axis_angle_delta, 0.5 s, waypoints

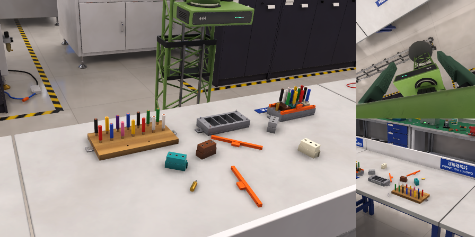R 391 -43 468, 0 0 -100, -12 -99 0, 104. Base. Camera 1700 -879 583, -80 38 -46, 40 91 6

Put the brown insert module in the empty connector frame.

position: 0.0 -0.1 0.0; rotation: 0.99 0.12 0.00 0.1
base: 0.6 -9.4 -12.6
